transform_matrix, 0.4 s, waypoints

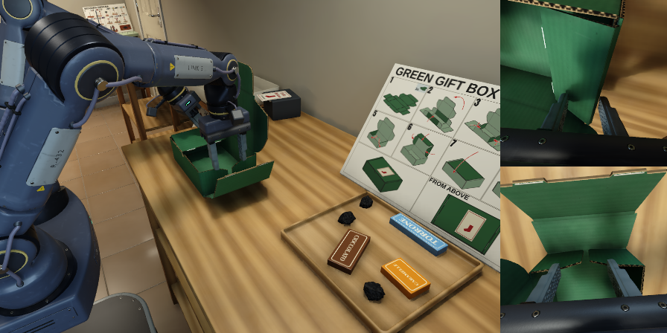R 526 -121 83, 2 0 -100, -100 -1 -2, 64. L 552 98 77, 47 -19 -86, 0 98 -22, 42. Base. Camera 251 -764 478, 39 76 -52, 87 -49 -6
right matrix: 0.005 -1.000 0.017 0.526 -1.000 -0.005 0.001 -0.121 -0.001 -0.017 -1.000 0.083; gripper: 0.064
left matrix: -0.884 0.005 0.468 0.552 -0.097 0.977 -0.192 0.098 -0.458 -0.215 -0.863 0.077; gripper: 0.042
base: 0.000 0.000 0.000

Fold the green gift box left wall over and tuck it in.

right matrix: 0.000 -1.000 0.000 0.525 -1.000 0.000 0.000 -0.122 0.000 0.000 -1.000 0.069; gripper: 0.066
left matrix: -0.886 0.007 0.464 0.553 0.005 1.000 -0.006 0.098 -0.464 -0.003 -0.886 0.045; gripper: 0.039
